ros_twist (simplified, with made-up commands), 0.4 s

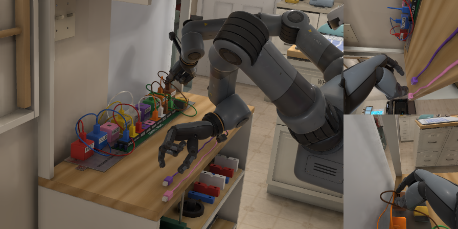R 711 -193 81, 62 10 -78, -9 -98 -19, 4, tips 17 32 124, 25 60 125, 6 44 74, -13 40 66. L 373 337 49, -14 75 -64, -90 -36 -23, 18, tips 17 -22 123, 26 -70 125, 6 -44 75, -13 -40 67. Base. Camera -200 1351 607, 47 -81 -34, -85 -53 8

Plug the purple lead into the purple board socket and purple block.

right_twist: {linear: {x: 0.000, y: 0.000, z: 0.000}, angular: {x: 0.00, y: 0.00, z: 0.00}}
right_gripper: {position: 0.018}
right_thumb: {thumb_x: 0.000, thumb_y: -0.008, thumb_z: 0.000}
right_index: {index_x: 0.000, index_y: 0.007, index_z: -0.001}
right_middle: {middle_x: 0.000, middle_y: 0.000, middle_z: 0.000}
right_ring: {ring_x: 0.000, ring_y: 0.000, ring_z: 0.000}
left_twist: {linear: {x: 0.000, y: 0.000, z: 0.000}, angular: {x: 0.00, y: 0.00, z: 0.00}}
left_gripper: {position: 0.018}
left_thumb: {thumb_x: 0.000, thumb_y: 0.000, thumb_z: 0.000}
left_index: {index_x: 0.000, index_y: 0.000, index_z: 0.000}
left_middle: {middle_x: 0.000, middle_y: 0.000, middle_z: 0.000}
left_ring: {ring_x: 0.000, ring_y: 0.000, ring_z: 0.000}
cmd_vel: {linear: {x: 0.000, y: 0.000}, angular: {z: 0.002}}
